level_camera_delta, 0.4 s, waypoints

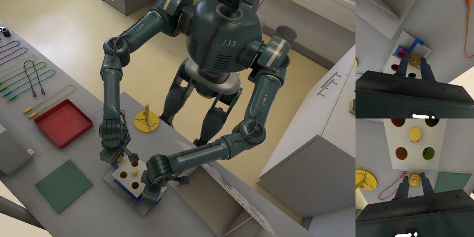R -105 813 333, 0 100 0, -43 1 -90, 31. L 30 812 226, -3 100 1, -30 1 -95, 31. Base. Camera 941, 12 83 54, 99 -14 0

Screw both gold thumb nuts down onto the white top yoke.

R500500500500508500492 L500498500499509501492 B500500500
